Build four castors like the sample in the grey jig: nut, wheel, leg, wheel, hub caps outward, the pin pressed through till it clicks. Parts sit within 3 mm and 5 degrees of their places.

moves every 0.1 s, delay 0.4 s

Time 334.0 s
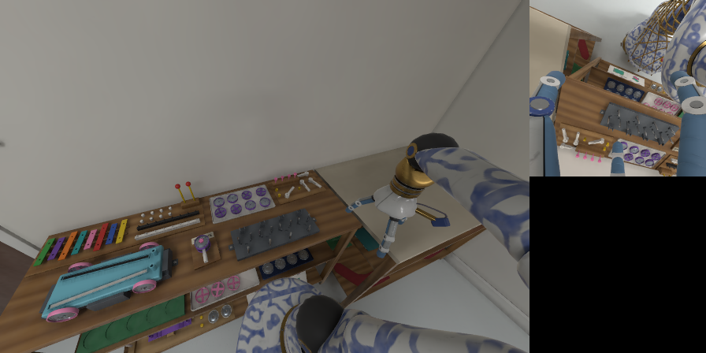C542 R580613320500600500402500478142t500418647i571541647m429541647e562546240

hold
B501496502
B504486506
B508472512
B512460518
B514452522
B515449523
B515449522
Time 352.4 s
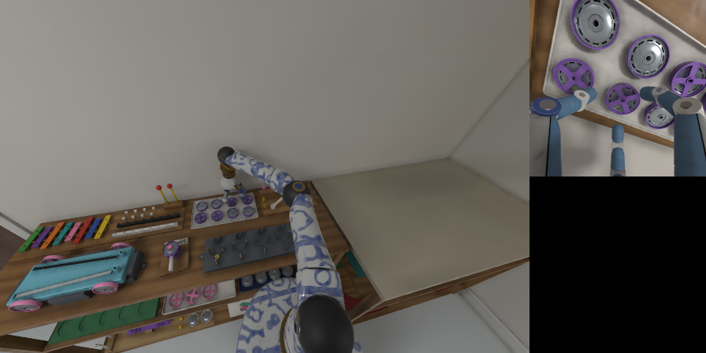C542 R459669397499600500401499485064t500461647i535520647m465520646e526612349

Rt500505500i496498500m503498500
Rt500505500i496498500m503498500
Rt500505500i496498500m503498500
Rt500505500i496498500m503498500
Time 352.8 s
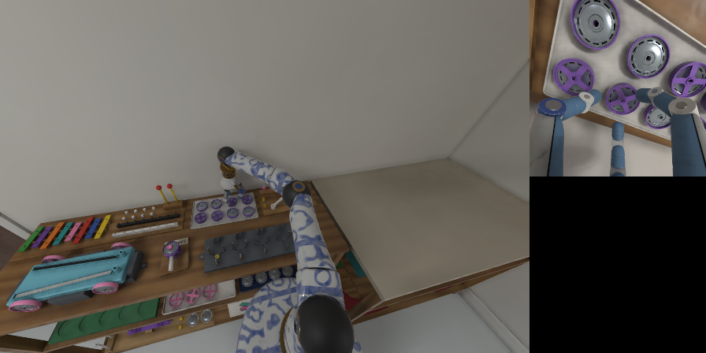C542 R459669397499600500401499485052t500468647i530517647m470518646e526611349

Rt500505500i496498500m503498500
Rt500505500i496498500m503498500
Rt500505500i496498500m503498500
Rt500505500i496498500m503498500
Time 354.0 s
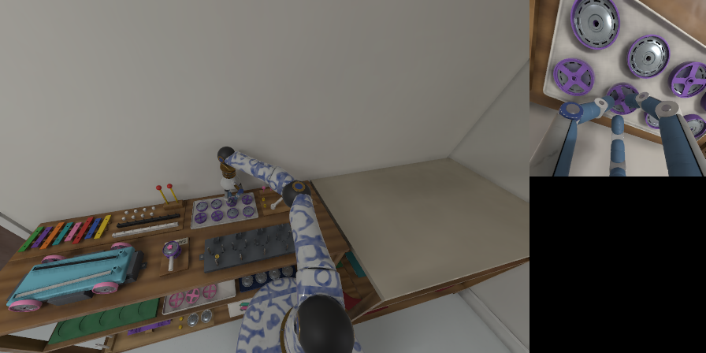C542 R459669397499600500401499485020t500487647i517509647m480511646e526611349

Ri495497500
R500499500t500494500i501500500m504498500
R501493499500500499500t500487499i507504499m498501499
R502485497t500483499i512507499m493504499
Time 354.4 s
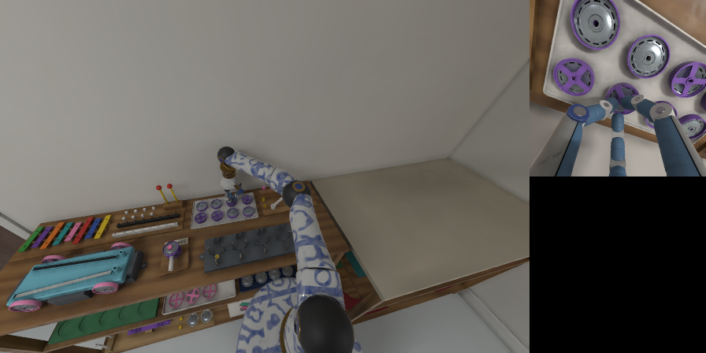C542 R459669397499600500401499485009t500493647i511507647m484509646e526611349

R504476493t500482500i515509500m487507500
R509470487t500482500i516509500m485509500e514473496
R516467477t500482500i516509500m484509500e526459491
R522468468500500499500t500483500i516509500m484509500e532454486
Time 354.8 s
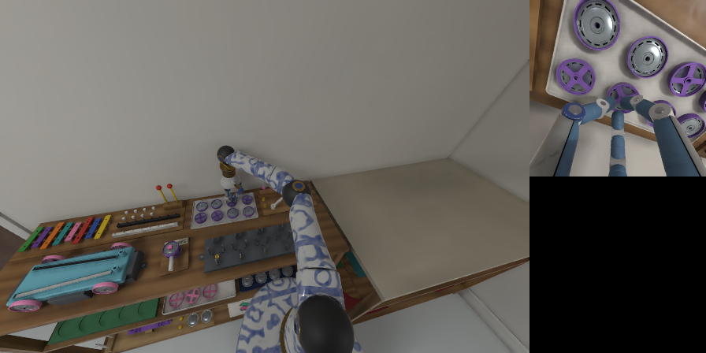C542 R459667396500600500401500485014t500485646i512507646m486508646e526611349

R527473462t500488500e538461483
R529479459i507504500m493504500
R530484458499500500500
R531487456
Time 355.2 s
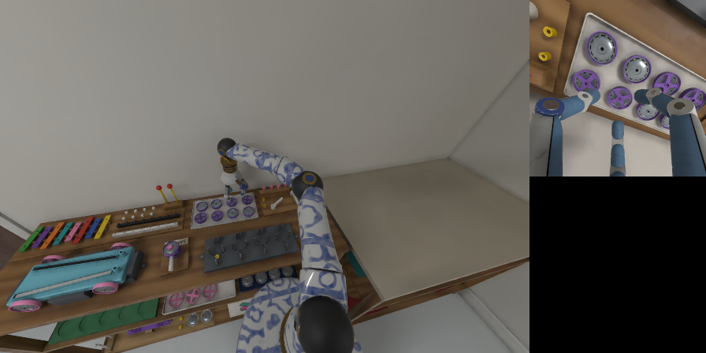C542 R464654389500600501401500485057t500462646i531518647m469518646e533599347

R531490456e539487480
R531493456e538491479
R532496456499501499500e537493477
R531498456
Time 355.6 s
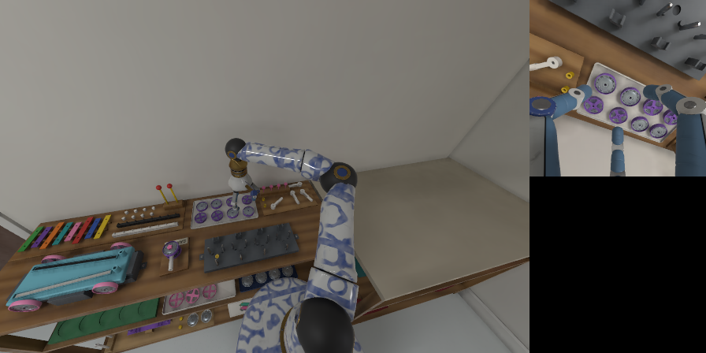C542 R477645371500600502401500485077t500453646i540523647m460523646e550585339

R528501460
R524503466
R518505475e519504486
R512506484
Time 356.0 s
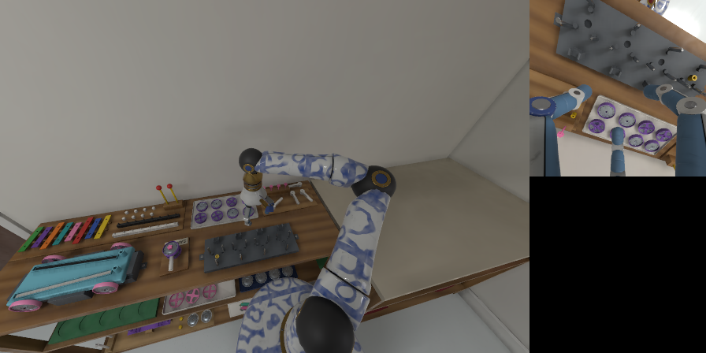C542 R491643351500600502401500486077t500453646i540523647m460523646e567580329

R506505492
hold
hold
hold
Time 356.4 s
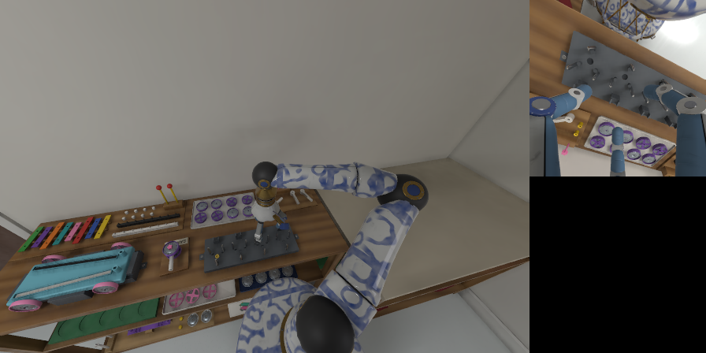C542 R500644338500600501401500486077t500453646i540523647m460523646e579579319

hold
Re495480489
R499500500e489460475
Re483455469
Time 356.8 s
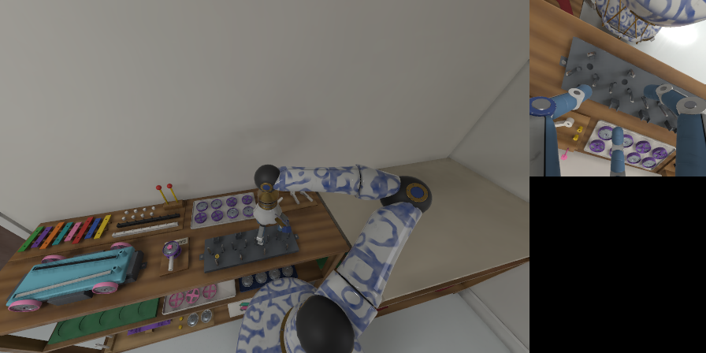C542 R501645336500600501401500486077t500453646i540523647m460523646e581579318

Re479456467
R500500499e475460468
R499500499e472464469
Re469468470
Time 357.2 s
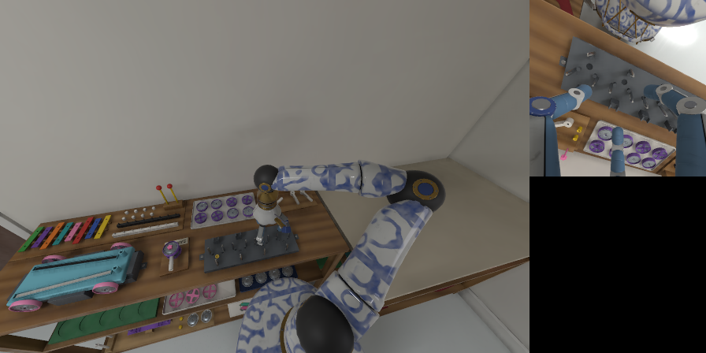C542 R501645337501600500401501486077t500453646i540523647m460523646e578571313

Re466472471
R500500500e464476473
Re463480475
R499500500499500500500e462483476
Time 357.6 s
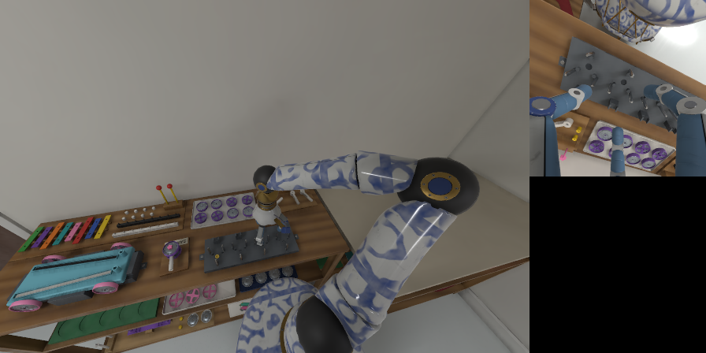C542 R501645336501600501401501486077t500453646i540523647m460523646e567553299

Re462487478
Re474492485
hold
hold
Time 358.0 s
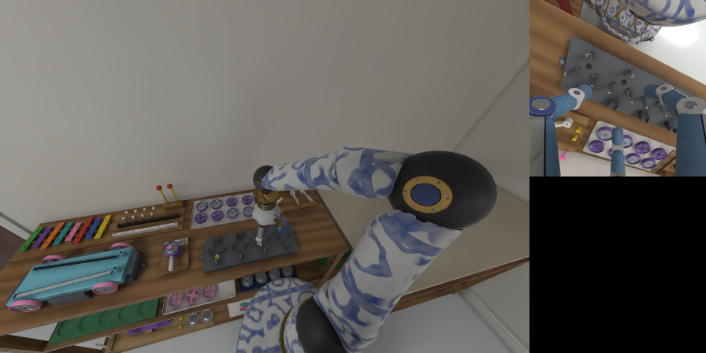C542 R501645337500600501401501487077t500453646i540523647m460523646e551542287

hold
hold
hold
R500499501501500500500
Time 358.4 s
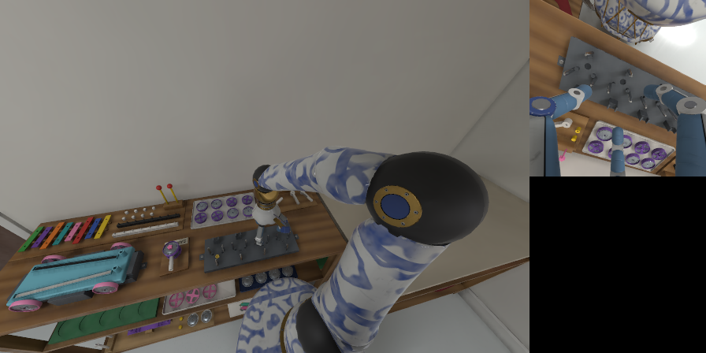C542 R501645337500600500401500487077t500453646i540523647m460523646e540538280

R499496503502500500500
R498493504503500500500e495498493
R498490506503499500500e493498491
R497489507504499500500e492498490
R497488509505500499500e490498490
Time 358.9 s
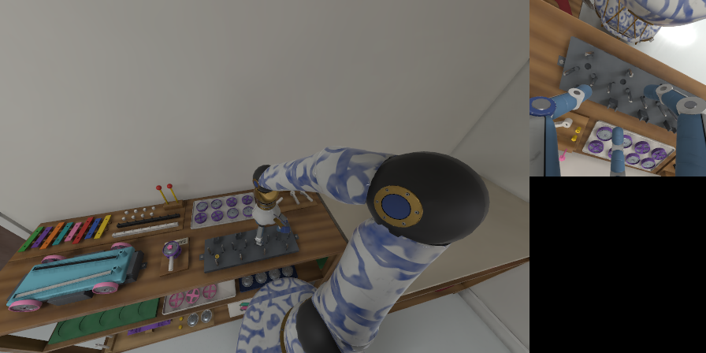C542 R501645337500600501401501487077t500453646i540523647m460523646e540538280

R496488509504500499500e487498490
R495489509504499499500e485498491
R494491509504499498500e483498494
R493494509503498497500e481499497
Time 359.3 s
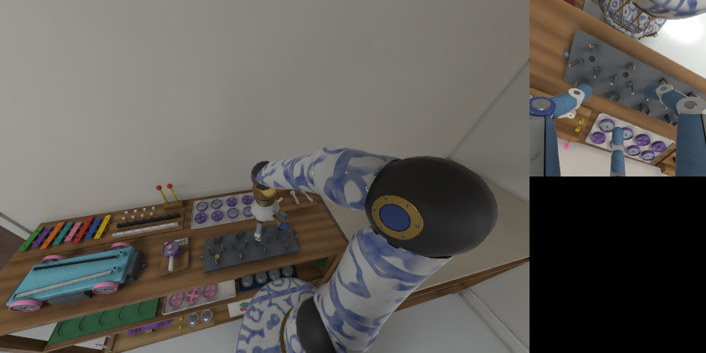C542 R500641339501600506401501486077t500453646i540523647m460523646e537537276

R493498509501498497500
R493501508500498498500
R492504507499498499500e484502507
R491507507498499499500e486503512
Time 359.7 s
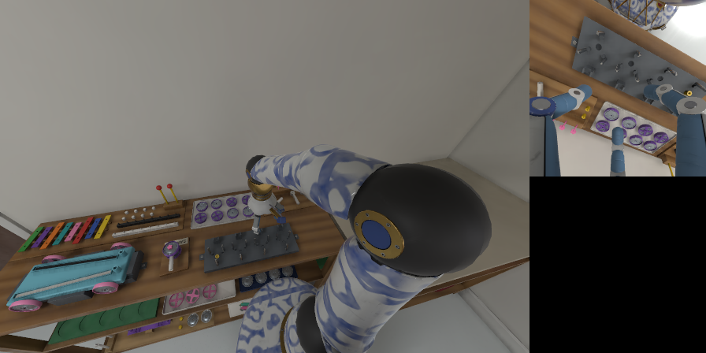C542 R498636344503599512401505485077t500453646i540523647m460523646e531536273

R492510507496499500500e487503516
R492511506496498501500e491503516
R492511505496498502500e494504516
R493511504496499503500e497504516
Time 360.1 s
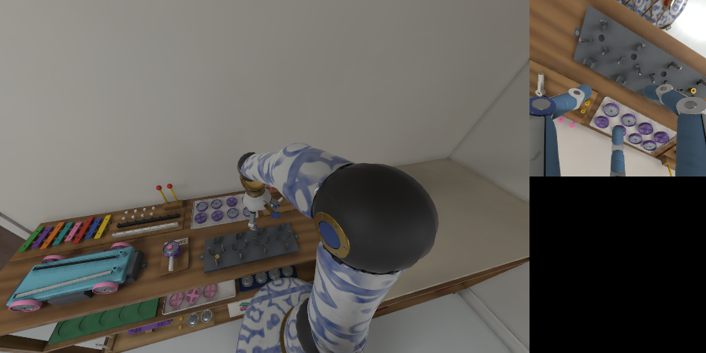C542 R495635347506599513402508482077t500453646i540523647m460523646e522536274

R493509503496499503500e500504515
R494508502496499503500e501503514
R495507502497499503500e501503511
R496504502498500503500e502502508
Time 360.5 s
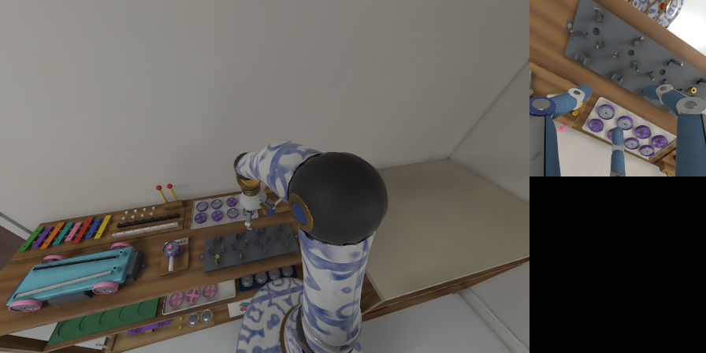C542 R491640350506600507402507480077t500453646i540523647m460523646e517538282

R498502501498500502500e502501506
R499501501
hold
hold
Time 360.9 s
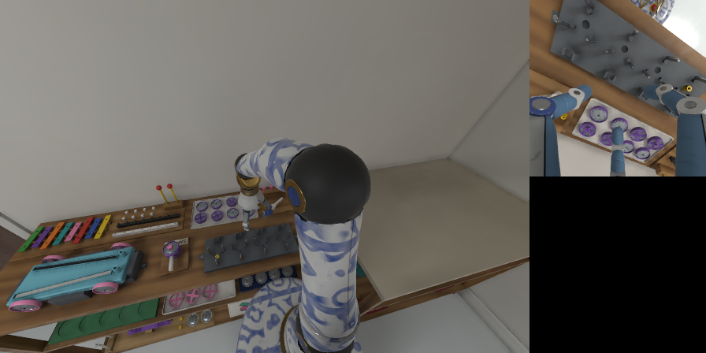C542 R488644351502600501403502478077t500453646i540523647m460523646e518540288

hold
R493497494501504500500t500504500i496498500m504498500
R485495486501508500500t500510500i491495500m509495500
R475497478500511500500t500512500i490494500m510494500
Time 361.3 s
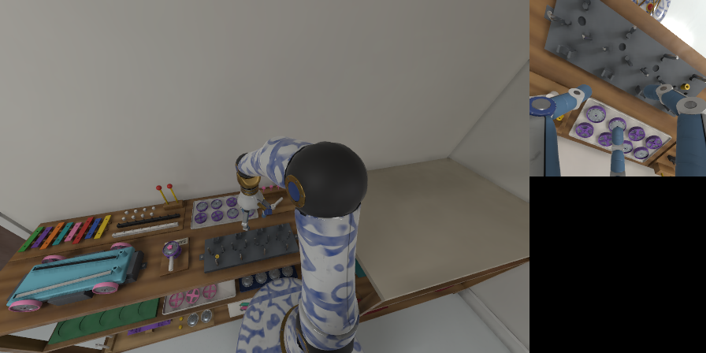C542 R487645351500600500403500478077t500453646i540523647m460523646e518540289

R469500474499514500500t500512500i490494500m510494500
R469503474500515500500t500512500i490494500m510494500
R470506474500514500500t500512500i490494500m510494500
R471509475499513500500t500511500i490494500m510494500
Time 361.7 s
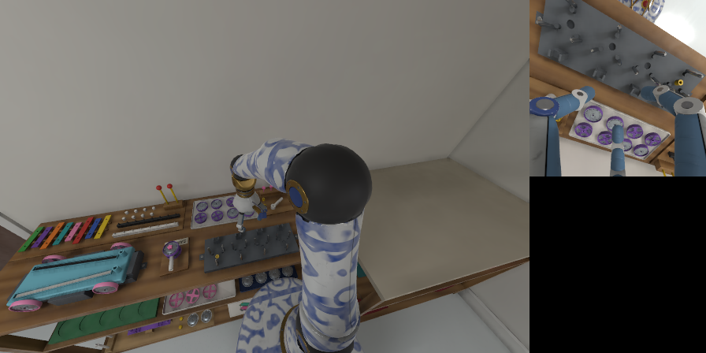C542 R484644348500600501401500484069t500458647i537521647m463521646e518539287

R472512476499513500500t500502499i497498499m503498499
R474516478500512501500t500505498i493496497m507496497
R476520479500512501500t500503500i496498500m504498500
R481523485500509500500t500502500i497499500m502499500
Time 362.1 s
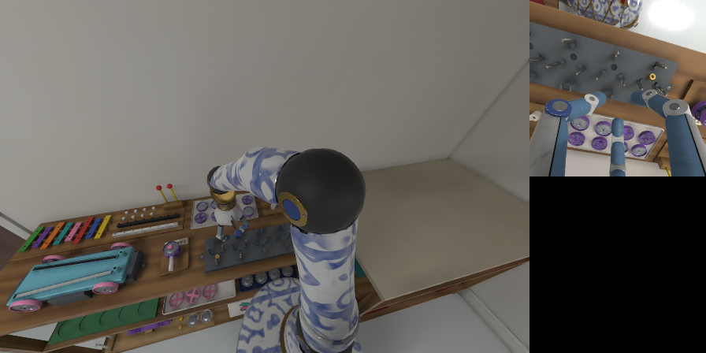C542 R469646336500600501400500508036t500475647i523513647m477513647e515539284

R488524490500506500500t500504499i495497498m505497498
R494520495t500499500i501500500m499501500
R498513498t500502499i498498499m502499499
R500506500t500499501i502501502m498501502
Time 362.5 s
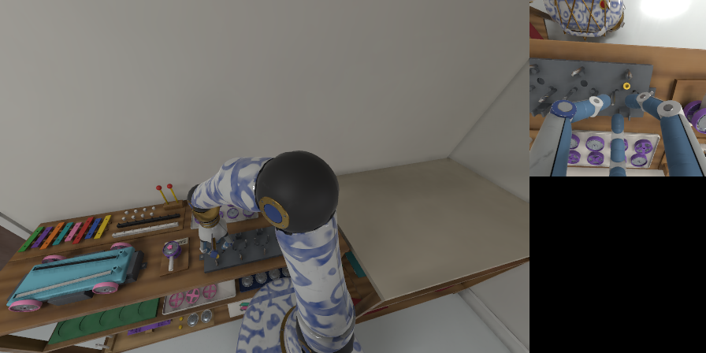C542 R457654326500600501403500526023t500481646i517510646m483510646e509541286

R500502500i500500501m500500501
Rt500503499i495498498m504497498
Rt500499501i501501501m500500501
Rt500501501i500500501m500500501
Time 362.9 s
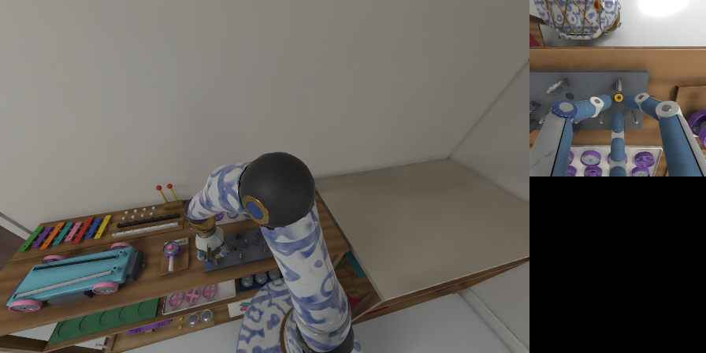C542 R455662324500600501404500529019t500482645i515508645m485509645e503543289

R500502500499501500500t500502501i499499502m501500502
R500504499t500504500i497498500m503498500
R500506498500500500500t500505500i496497500m504498500
R500507498t500505500i495497500m504498500
